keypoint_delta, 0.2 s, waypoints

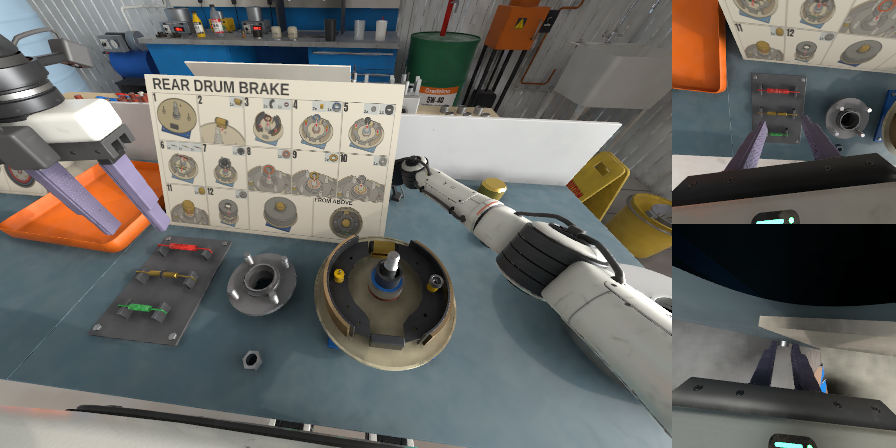R -18 391 577, -79 34 50, -53 1 -85, 26. L -308 249 235, 0 100 0, 100 0 10, 64. Base. Head 6 47. Camera 407, 0 73 68, 100 0 0

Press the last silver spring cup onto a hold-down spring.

R499500500487501477515500522 B500500500
